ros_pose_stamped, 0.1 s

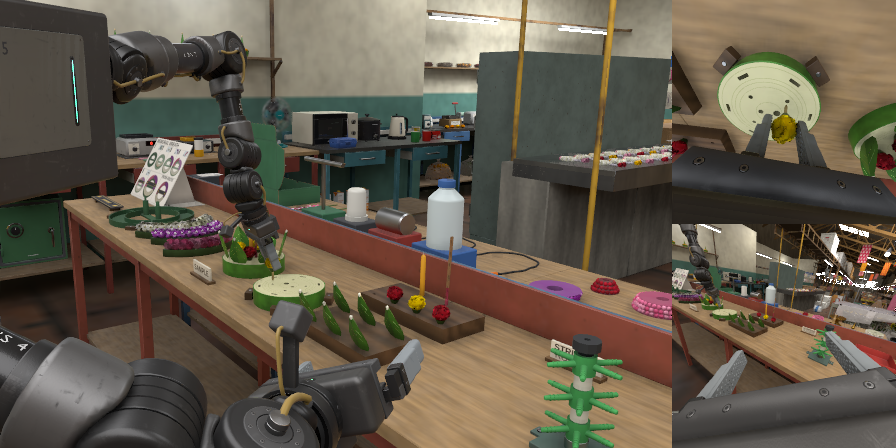R 642 -183 1123, 11 99 -7, 93 -8 35, 110. L 228 638 956, 25 23 -94, -69 72 0, 33. Camera 771 -732 1397, -26 94 -23, 96 27 1
right_pose: {position: {x: 0.6419, y: -0.1826, z: 1.1229}, orientation: {x: -0.447, y: -0.579, z: -0.582, w: 0.356}}
right_gripper: {position: 0.1100}
left_pose: {position: {x: 0.2277, y: 0.6382, z: 0.9562}, orientation: {x: -0.367, y: 0.914, z: 0.063, w: 0.162}}
left_gripper: {position: 0.0331}

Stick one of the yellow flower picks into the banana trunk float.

right_pose: {position: {x: 0.6420, y: -0.1823, z: 1.1229}, orientation: {x: -0.448, y: -0.578, z: -0.582, w: 0.356}}
left_pose: {position: {x: 0.2264, y: 0.6379, z: 0.9450}, orientation: {x: -0.367, y: 0.914, z: 0.063, w: 0.162}}
left_gripper: {position: 0.0313}
